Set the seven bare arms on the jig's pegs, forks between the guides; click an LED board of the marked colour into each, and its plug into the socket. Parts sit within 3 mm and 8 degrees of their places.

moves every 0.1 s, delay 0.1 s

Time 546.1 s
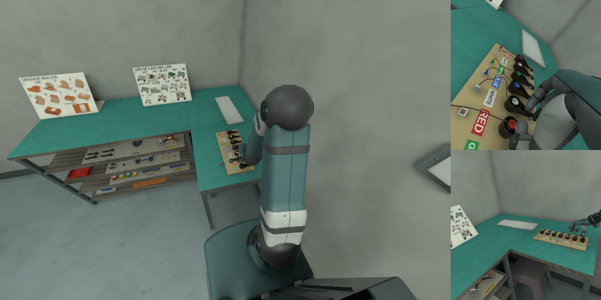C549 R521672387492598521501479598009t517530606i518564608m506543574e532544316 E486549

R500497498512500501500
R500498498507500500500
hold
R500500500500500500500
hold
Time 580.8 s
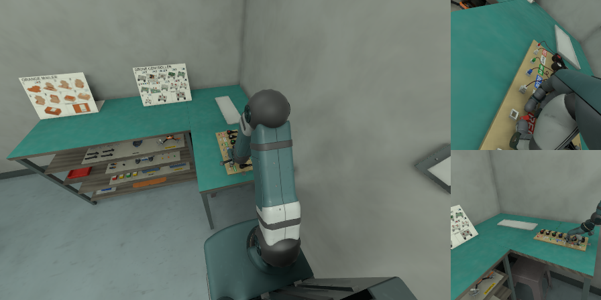C549 R507684385494600502487497599007t517531607i518563608m506543574e524551324 E486549

R496493499500499500500
R493486498500498499500
R491479496499494497500
R490473496499491495500
R490472497499491495500
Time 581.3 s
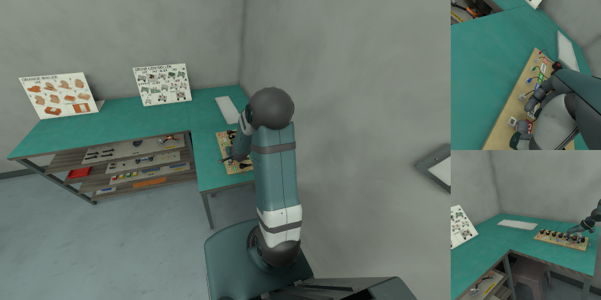C549 R504677384497600501481498598007t517531607i518563608m506543574e524547319 E486549

R492475498499492495500
R496485499500495497500
hold
hold
hold
Rt500499501i499501502
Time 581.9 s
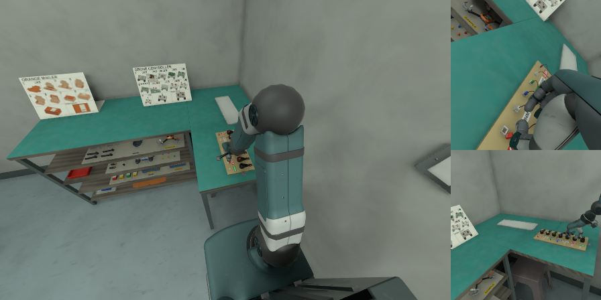C549 R502669383502600501472500596007t517531607i518563608m506543574e525542311 E486549

Rt501492509i498509511
Rt501478517i497525517
Rt499465515i497534513
Rt500466508i500528505
Rt498477500i501516499
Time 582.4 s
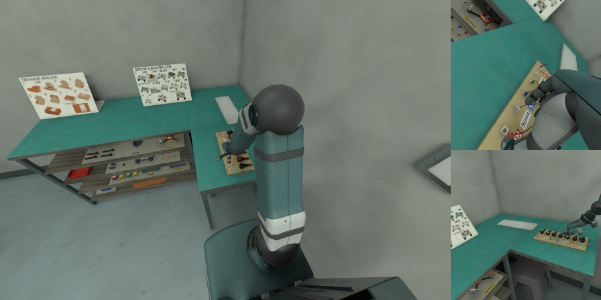C549 R502669383502600501472500596057t517498625i514598625m506543574e524542311 E486549

Rt498489498i501508498
hold
hold
Rt499504501i500497501
Rt500518502i500481502
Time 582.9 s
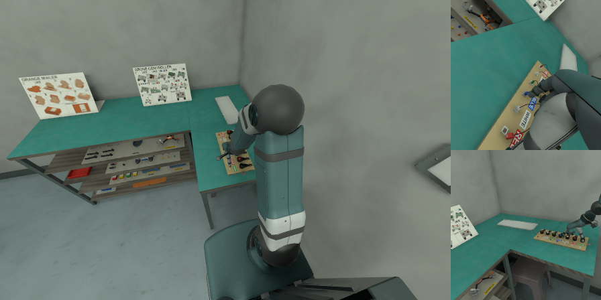C549 R502669383502600501472500596070t515488623i515605623m506543574e524542311 E486549

hold
Ri500486501
Rt500510500i500488500
Rt500511500i500488500
Rt500512500i500489500
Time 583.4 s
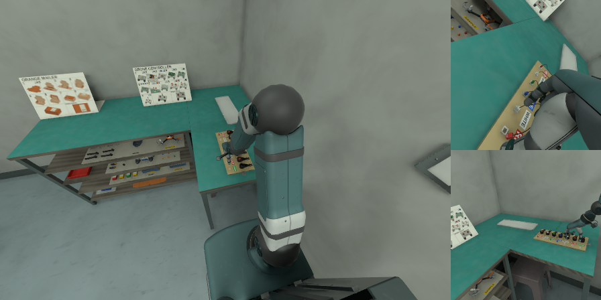C549 R502669383502600501472500596040t515508625i515582626m506543574e524542311 E486549

Rt500510500i500488500
Rt500509500i500487500
Rt500509500i500494500
Rt500511500i500494500
Rt500507498i501491498
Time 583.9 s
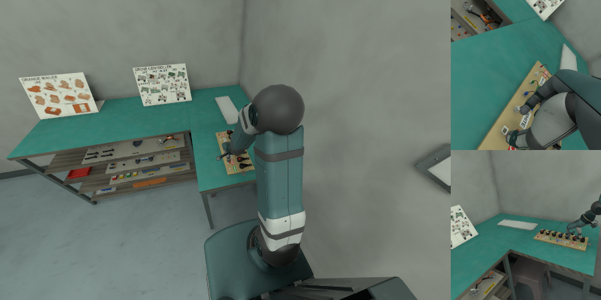C549 R502669383502600501472500596017t515523625i515566626m506543574e525542311 E486549

Rt500501500i500497500
Rt500508498i501493498
Rt500499501i500503501
Rt500501500
Rt500499501i499504501
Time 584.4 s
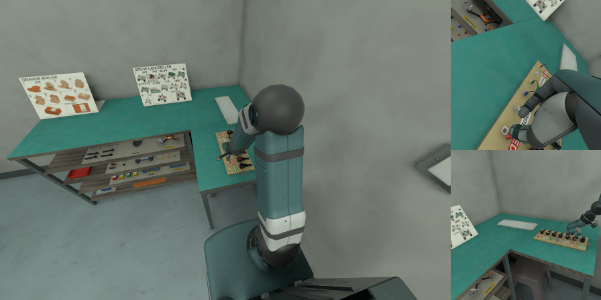C549 R502669383502600501472500596006t515530624i516561625m506543574e525542311 E486549

hold
hold
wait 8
R501505500500498499500
R502513500500496497500
R502513500
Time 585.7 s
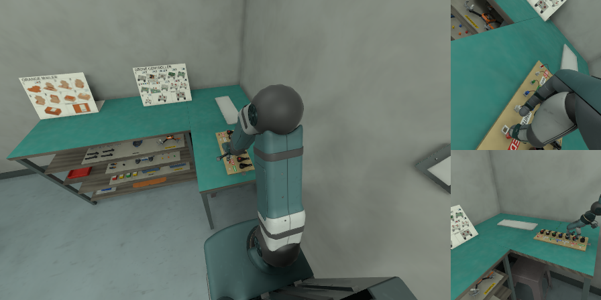C549 R502671383504600501469500595008t515530625i515563626m506544574e524543313 E486549

R501506500501498499500
R500501500
R500500500500500500500
hold
hold
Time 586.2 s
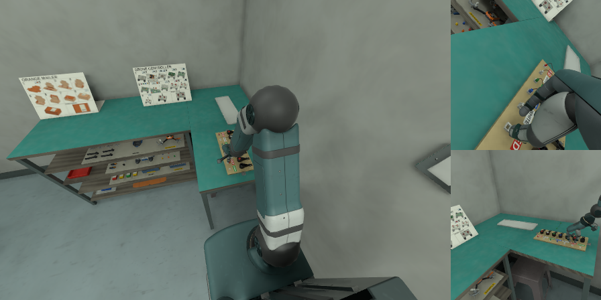C549 R502673383505600502468500595008t515530625i515563626m506544574e524544314 E486549

R502503499500499499500
R506508500501498498500
R508511500501497497500
R507511501501498497500
R506510501
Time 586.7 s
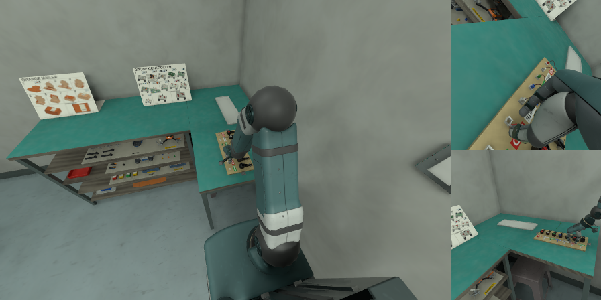C549 R505677384509600503465500594008t515530625i515563626m506544574e524546317 E486549

R505508501
R504505500
R502502500
hold
hold
R499500499501493495500
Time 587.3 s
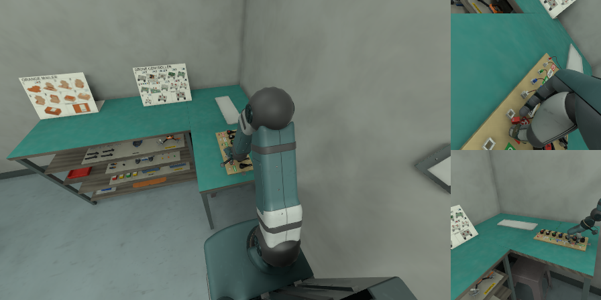C549 R507679384509600503465500594008t515530625i515563626m506544574e524547319 E486549

R497501499502487491500
R498501499502490493500
R499500500
hold
R500500500500500500500
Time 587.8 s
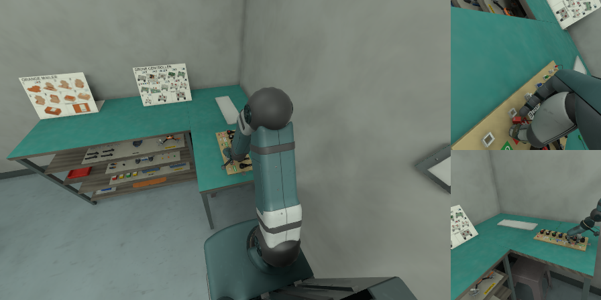C549 R506679384517598507453502589008t515530625i515563626m506544574e523547319 E486549

Rt500507500i501495500
R500500500
Rt500507500i501494500
Rt500506500i500494500
Rt500506500i500494500
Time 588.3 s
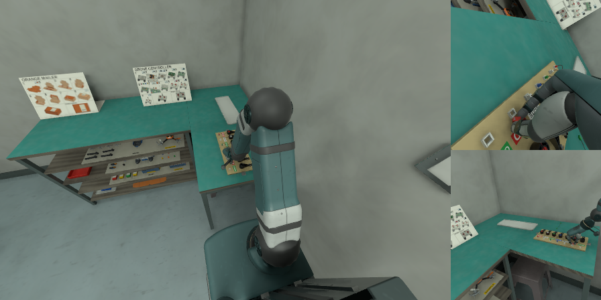C549 R506679384517598507453502588000t515537625i516558626m506544574e523547319 E486549

Rt500503499i500497499
Rt501507497i501494497m500500499
Rt501511496i502491496m500500497
hold
Ri502491497m500500497
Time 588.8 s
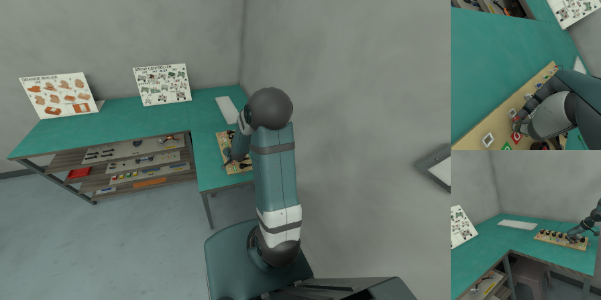C549 R506679384517598507453502588000t515538625i516556625m506544572e523547319 E486549

Ri501491497m500500497
Rm500500497
hold
Rm500500497
hold
hold
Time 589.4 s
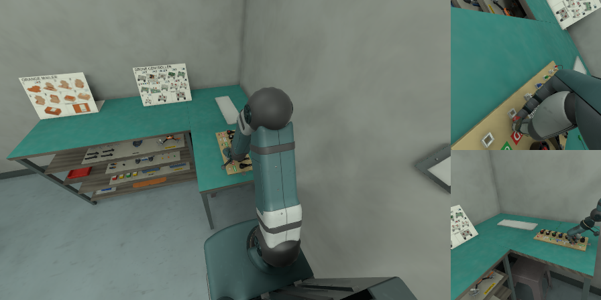C549 R506679384517598507453502588000t515538625i516556625m507544567e523547319 E486549

R500500501500501501500m500500497
R500500503500502502500
R500499502500505504500
R500499501500508506500m500501498
R500499499501510508500
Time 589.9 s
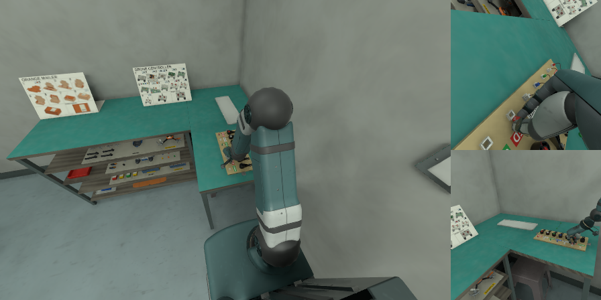C549 R506679384513599506458500591000t515538625i516556625m507544564e523547319 E486549

R500499498502511509500
R499499499502512510500
R499499499501511510500
R499499498501510509500
R498499498500509508500
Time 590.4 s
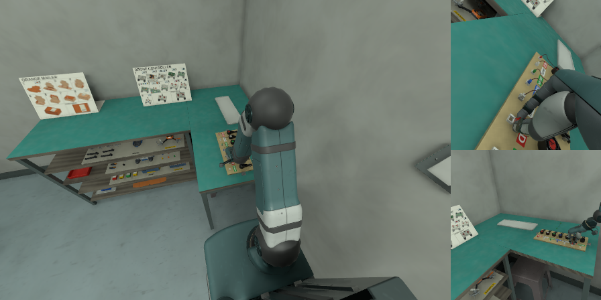C549 R505679384497600508480492598000t514539625i516556625m507545563e524547319 E486549

R497499499500506506500
R497500499500503503500
hold
R498500500500500501500
R499499500500500500500
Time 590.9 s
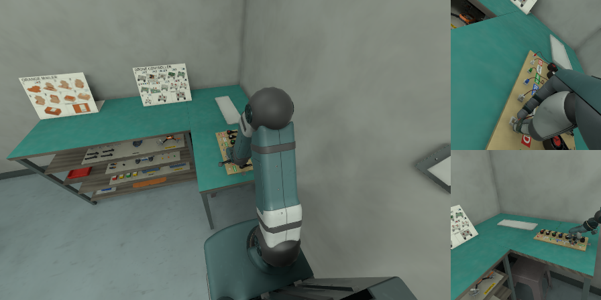C549 R504678383491599508486491599000t513539625i516556625m507545563e524547319 E486549

R500499500
R501498500
R500497500
R499497500
R497498499
